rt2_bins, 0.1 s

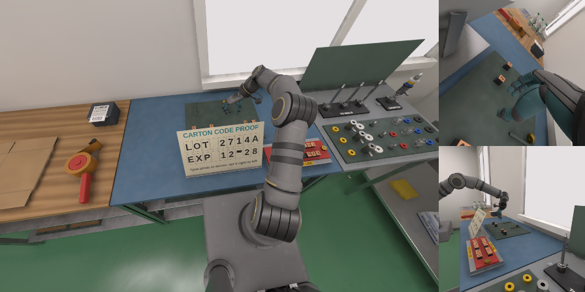R 563 1 122, -1 0 -100, 12 99 0, 37, tips 12 15 105, 18 64 106, 4 64 105. Base. Head -9 57. Camera 9 148 705, 53 -8 -84, -15 -99 0

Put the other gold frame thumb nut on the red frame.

0 131 128 127 128 125 124 142 128 130 128 128 126 128 128 127 128 128 128 128 128 128
